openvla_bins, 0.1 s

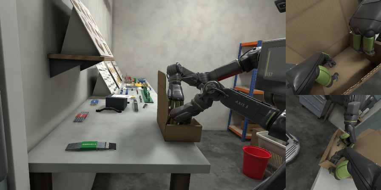R 166 88 868, -6 96 27, -1 27 -96, 14, tips 16 34 124, 24 62 125, 6 64 125, -10 42 59, -22 41 53. L 142 147 736, -6 92 39, 99 10 -7, 27, tips 16 -32 121, 23 -75 125, 7 -73 122, -10 -40 65, -21 -40 58. Base. Camera 1144, 5 -98 -19

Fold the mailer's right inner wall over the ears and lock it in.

128 128 128 128 128 128 0 128 129 127 128 127 127 128 127 127 128 128 128 128 128 128 128 128 128 128 128 128 111 128 128 128 128 128 128 128 128 128 128 128 128 128 128 128 128 128 128
